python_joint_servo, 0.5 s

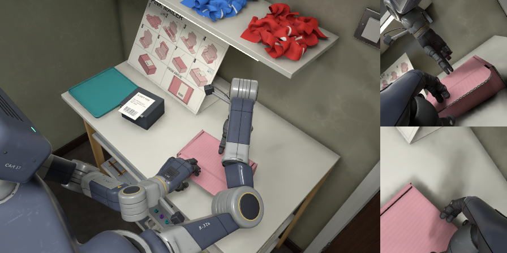R joints 9 80 -56 49 57 -101 21, 590 -98 99, -51 -9 -85, 84 15 -52, 62, tips 15 8 125, 24 84 125, 6 86 125, -10 40 66, -21 39 59. L joints -18 33 -58 104 -38 -101 63, 433 -86 83, 50 2 -87, -87 -3 -50, 29, tips 15 -25 124, 24 -69 126, 6 -69 125, -10 -41 66, -21 -39 60. Torso joints 464. Base. Camera 14 -400 925, 52 40 -76, 65 -76 4
right.servo_j([0.160, 1.390, -0.984, 0.847, 0.987, -1.770, 0.366])
right.gripper.move(0.062)
right.move_thumb(0.015, 0.008, 0.125)
right.move_index(0.024, 0.084, 0.125)
right.move_middle(0.006, 0.086, 0.125)
right.move_ring(-0.010, 0.040, 0.066)
right.move_little(-0.021, 0.039, 0.059)
left.servo_j([-0.321, 0.570, -1.008, 1.818, -0.668, -1.759, 1.097])
left.gripper.move(0.029)
left.move_thumb(0.015, -0.025, 0.124)
left.move_index(0.024, -0.069, 0.126)
left.move_middle(0.006, -0.069, 0.125)
left.move_ring(-0.010, -0.041, 0.066)
left.move_little(-0.021, -0.039, 0.060)
torso.move(0.464)
base.move(0.000, 0.000, 0.000)

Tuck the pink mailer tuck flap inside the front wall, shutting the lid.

right.servo_j([0.159, 1.376, -0.988, 0.838, 0.983, -1.759, 0.363])
right.gripper.move(0.063)
right.move_index(0.024, 0.087, 0.126)
right.move_middle(0.006, 0.085, 0.125)
right.move_ring(-0.010, 0.040, 0.065)
right.move_little(-0.021, 0.039, 0.058)
left.servo_j([-0.273, 0.506, -1.049, 1.760, -0.678, -1.675, 1.164])
left.move_middle(0.007, -0.068, 0.124)
left.move_ring(-0.010, -0.040, 0.065)
left.move_little(-0.022, -0.039, 0.059)
torso.move(0.463)
